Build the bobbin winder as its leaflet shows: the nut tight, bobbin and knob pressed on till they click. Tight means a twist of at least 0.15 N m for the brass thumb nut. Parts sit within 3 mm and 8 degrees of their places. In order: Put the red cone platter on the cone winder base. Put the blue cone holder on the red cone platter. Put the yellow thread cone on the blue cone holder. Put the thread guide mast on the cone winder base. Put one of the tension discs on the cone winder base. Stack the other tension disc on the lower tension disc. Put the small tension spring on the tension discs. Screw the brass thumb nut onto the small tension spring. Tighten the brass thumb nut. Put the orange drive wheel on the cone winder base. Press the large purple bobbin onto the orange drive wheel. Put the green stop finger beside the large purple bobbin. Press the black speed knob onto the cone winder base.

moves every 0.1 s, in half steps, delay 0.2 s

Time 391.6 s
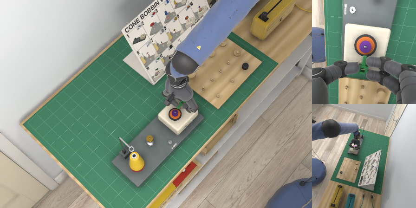C565 R501856417506600498423505563012t500480659i515513660m485515660e575701459

hold
hold
hold
R501498496
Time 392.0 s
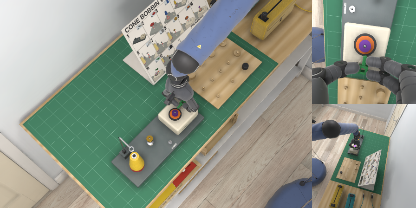C565 R501856417505600498423505563012t500480659i515513660m485515660e575701459

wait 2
R501496498
hold
R501496498496500499500e498504500
R501496496489498499500e503498503
R500496494487498499500e505496505
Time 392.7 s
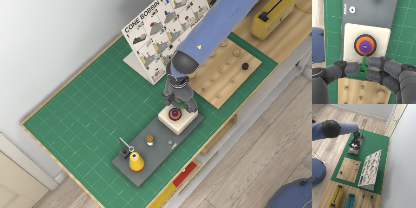C565 R501856417505600498423505563012t500480659i515513660m485515660e575701459

R503500495
R503502497496500499500
R501502498
R501502498
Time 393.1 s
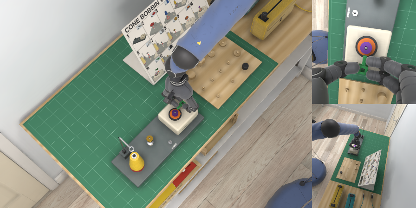C565 R501856416506599492422510562012t500480659i515513660m485515660e576700460

R501504496
R501506496
R501506496
R501506498
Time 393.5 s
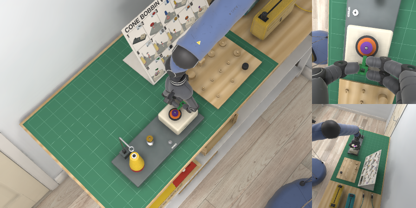C565 R501857416507599490422511562012t500480659i515513660m485516660e576701460

R501506498
R501506498
hold
hold
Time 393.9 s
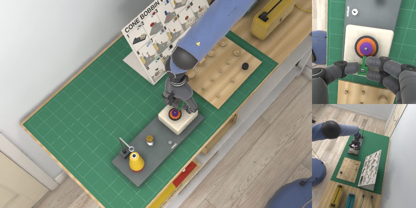C565 R501859416506599490422511562012t500480659i515512660m485515660e576702461

R501498496i500499500m500496499
R501496496t500502499m500499500
Rt500499500i500501500m500501500
R501496498t500498500i500502500m500502500
Rt500497500i500504500m500503500
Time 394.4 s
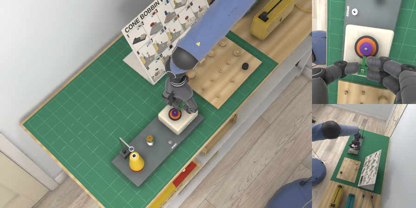C565 R501859416506599490422511562012t500480659i515512660m485516660e576702461

Rt500496500i500505500m500504500
Rt500496500i500508500m500505500
Rt500499500
Rt500501500
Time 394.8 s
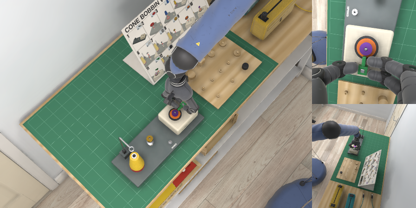C565 R501859416506599490422511562019t500476659i515516660m485519660e576702461

hold
Ri500501500
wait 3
R506480500503502503500t500495500i500506500m500505500
R514464507504504507500e527486524
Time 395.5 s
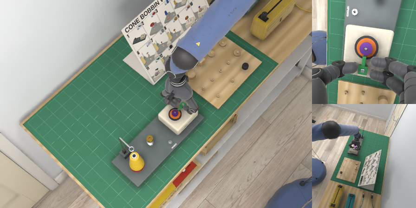C565 R501859416506599490422511562024t500476659i515522660m485523660e576702461

R534462518507506521500e557486560
R554474532511510534500e580490585
R561478538513514544500
R563482536515514550500
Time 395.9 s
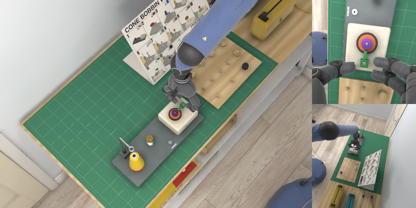C565 R504854419499600493423504564034t500471659i515528660m485527661e583699467

R560486532517516551500
R560490532517518549500
R563492536516518547500e546540558
R572494546513522544500e552582584
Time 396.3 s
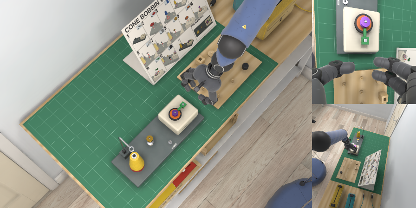C565 R516850428465593506435471570035t500471659i515528660m485528661e600696482

R582496555510526541500e560612596
R583496557502528524500e566592582
R580500556495526505500
R578504556489528490500
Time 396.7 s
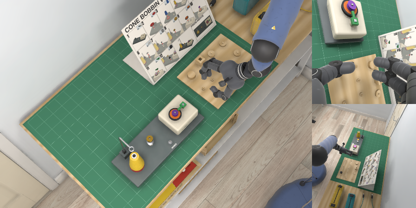C565 R530848438439576522461447575035t500471659i515528660m485528661e612709498

R584512561481530476500
R578520565475530465500
R569528561470526456500e610544552
R561536554469522450500e594580552
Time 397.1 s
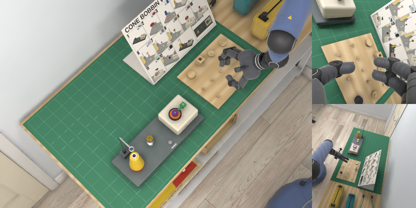C565 R548850451447581527475455586035t500471659i515528660m485528661e630715509

R558542551468522448500e574600547
R557546547470520454500e558598535
R551544539476516463500e539576523
R538540527483510475500e521542511
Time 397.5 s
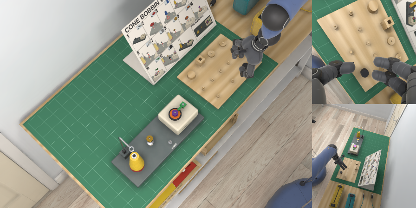C565 R563858463480597513481483597035t500471659i515528660m485528661e650730520

R520534513493506487500e505520505
R509522502
R501508498500502498500
R501500498
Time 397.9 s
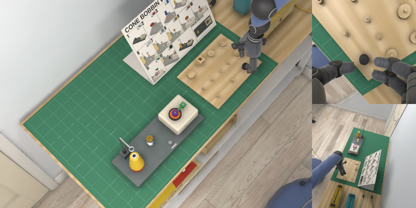C565 R572867469499600500487500599035t500471659i515528660m485528661e656740523

hold
hold
R501508496
R501520496500498500500
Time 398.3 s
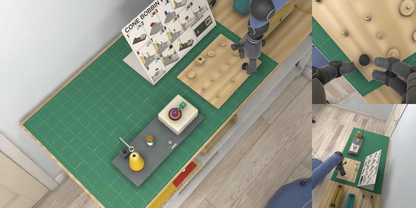C565 R572869469500600500488500599035t500471659i515528660m485528661e655741523

R501528496e497528503
R501528498t500507500i500496500m500495500e501538504
R501522498t500508500i500495500e499532502
R501514498i500495500m500494500e498518500
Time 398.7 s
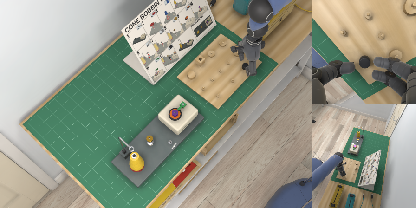C565 R572873469500600500487500599035t500471659i515528660m485528661e654743523

Ri500495500m500494500e504506501
Ri500495500m500494500
R501496498t500502500i500495500m500494500
Rt500497499i500499500m500494499
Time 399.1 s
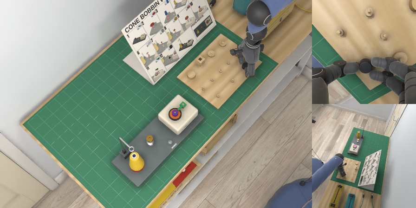C565 R572877469500600500487500599021t500478659i515523660m485521661e653747524

Rt500503498i500498499m500497498
Rt500508495i500494497m500495496
Rt500509496i500494497m500495496
Rt500507497
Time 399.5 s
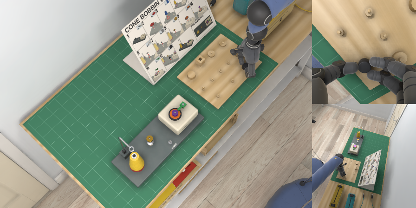C565 R572877469500600500487500599019t500477659i515520660m485517661e653747524

R501494498t500508497i500493497m500493497
R499478496
R493460489i500492497
R473452468502496500500i500491496m500491496
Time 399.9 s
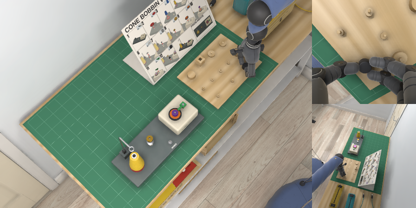C565 R572877469500600500487500599017t500479658i515520660m485517660e654747524

R451452444500490500500t500508496m500491495
R434454426500486500500t500509496
R427458417500484500500i500491495m500491495e401468468
R424462414500482500500e395464459
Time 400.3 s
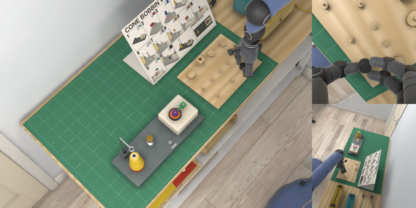C565 R566868463499600500484500599017t500479658i515520660m485517661e647742522

R422468415498482500500e397470454
R422472413499480502500e403478452
R421476411499478502500e402482447
R421480411499476502500
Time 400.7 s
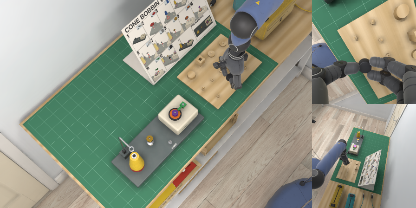C565 R549860445500600500472500596017t500479658i515520660m485517661e624734512

R421484409499476502500
R423490408500478502500
R421492409501478504500e413492434
R421496411499478504500e418496430
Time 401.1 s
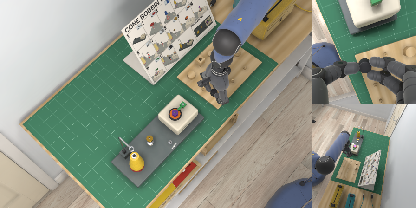C565 R532857426499600499456500590017t500479658i515520660m485517661e602731500

R421498411499478502500t500510495i500489494m500489494e420504428
R419502411499478502500e421508423
R418506414499480504500e427508424
R421518423499484504500
